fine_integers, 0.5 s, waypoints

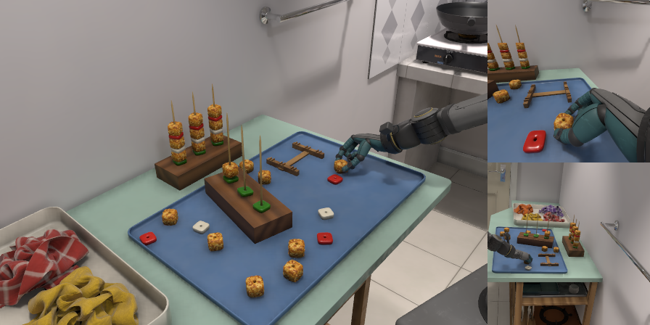R 531 -10 24, 18 69 -70, 97 -25 0, 14, tips 13 19 104, 13 56 105, 5 36 61. Base. Camera -141 634 578, 75 -42 -51, -51 -86 -5
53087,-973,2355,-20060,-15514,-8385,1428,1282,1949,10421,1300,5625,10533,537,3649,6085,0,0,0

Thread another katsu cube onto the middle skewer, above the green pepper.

53266,72,4727,-19905,-15648,-8268,31,1383,3278,10116,1419,4397,10181,539,3653,5655,6,-18,-1
